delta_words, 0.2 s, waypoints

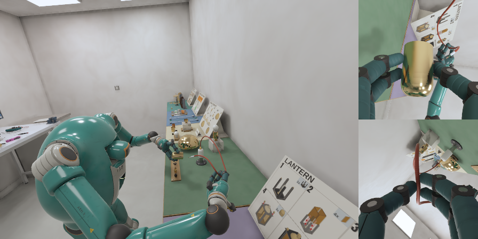R 124 441 571, 25 11 96, -70 71 10, 2, tips 0 -10 147, 12 9 148, -12 9 148. L -58 482 837, 68 27 -68, 15 -96 -23, 37, tips 0 28 145, 12 -27 147, -12 -27 147. Base. Camera 643, -3 30 95, 100 10 0

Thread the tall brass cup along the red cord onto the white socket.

R up 1 near 1 tipaway 1 close 2t500507497i500494497m500493497 L right 5 up 3 near 5 tipaway 4 cw 4 tipright 7 close 15t500493498i500506499m500506499
